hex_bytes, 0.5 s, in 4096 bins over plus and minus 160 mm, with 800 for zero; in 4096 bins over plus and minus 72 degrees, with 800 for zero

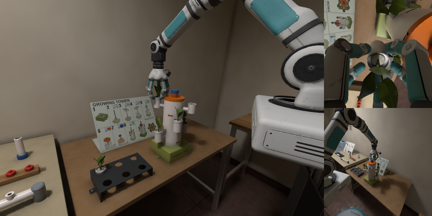R -15 183 806, 2 100 -1, -6 -1 -100, 50, tips 0 -33 147, 32 -10 147, 20 27 146, -19 27 146, -32 -10 146. Base. Camera 1254, 1 30 95, 100 -5 0

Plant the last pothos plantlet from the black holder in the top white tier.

7F97FD701800800800A018007C980082F7F87F881F82E7FE7E58268047D37F5801800800800
